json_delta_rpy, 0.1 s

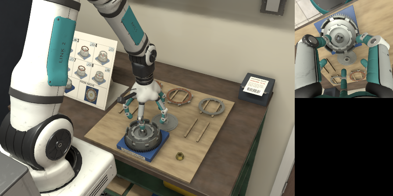R 481 1 124, 0 0 -100, 97 26 0, 107, tips 0 -62 147, 58 -19 147, 36 49 147, -36 50 147, -58 -19 147. Base. Camera -191 -444 845, 65 43 -63, 51 -86 -5

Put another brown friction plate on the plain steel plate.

{"arm": {"position": {"x": 22.5, "y": 0.0, "z": -3.0}, "rotation": {"roll": 0.1, "pitch": -0.1, "yaw": 2.6}, "grip": 0.76}}
